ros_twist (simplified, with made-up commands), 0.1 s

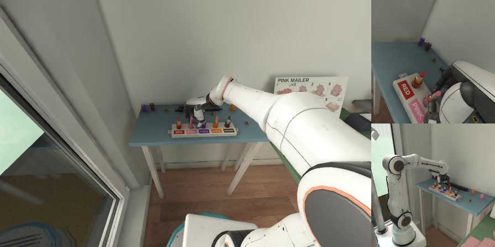R 540 204 41, -4 11 -99, 76 64 3, 5, tips 24 47 154, 25 84 156, 9 62 98, -14 58 88, -30 57 79. Base. Camera 23 168 515, 73 10 -67, 13 -99 0

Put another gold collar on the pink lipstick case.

twist: {linear: {x: -0.004, y: -0.003, z: 0.008}, angular: {x: 0.00, y: 0.00, z: 0.00}}
gripper: {position: 0.004}
thumb: {thumb_x: 0.001, thumb_y: -0.011, thumb_z: 0.001}
index: {index_x: 0.000, index_y: 0.000, index_z: 0.000}
middle: {middle_x: 0.000, middle_y: 0.000, middle_z: 0.000}
ring: {ring_x: 0.000, ring_y: 0.000, ring_z: 0.000}
little: {little_x: 0.000, little_y: 0.000, little_z: 0.000}
cmd_vel: {linear: {x: 0.000, y: 0.000}, angular: {z: 0.00}}
